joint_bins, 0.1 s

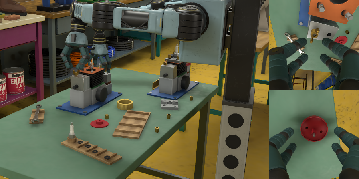R joints 79 39 -97 58 90 -74 48, 583 -312 61, 0 0 -100, 89 -46 0, 75, tips 18 -46 131, 19 46 131, -19 46 131, -19 -46 131. L joints 92 6 -97 61 -94 99 -122, 542 67 183, -2 29 -96, -100 -6 0, 27, tips 19 22 131, 19 -22 131, -19 -21 130, -19 20 130. Torso joints 708. Base. Camera -150 1585 648, 26 -91 -32, -96 -29 3

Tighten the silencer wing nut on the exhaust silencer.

128 128 128 128 128 128 128 172 128 128 128 128 128 128 128 128 128 128 128 128 126 126 132 117 135 131 164 63 128 128 128 128 128 128 128 128 128 128 128 128 128 128 128 128
